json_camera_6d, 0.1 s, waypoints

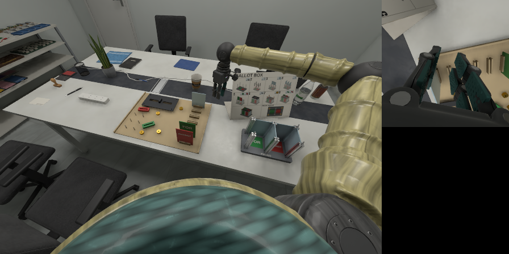R 164 -199 816, 0 64 77, -70 55 -45, 28. Base. Head -15 51. Camera 712, 0 -63 -78
{"arm": {"position": [0.164, -0.199, 0.816], "rotation": [0.711, 0.539, -0.452, -0.703, 0.548, -0.454], "gripper": 0.028}, "base": [0.000, 0.000, 0.000], "head": [-0.260, 0.890]}

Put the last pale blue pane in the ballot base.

{"arm": {"position": [0.109, -0.234, 0.847], "rotation": [0.853, 0.403, -0.332, -0.522, 0.661, -0.539], "gripper": 0.027}, "base": [0.000, 0.000, 0.000], "head": [-0.259, 0.890]}
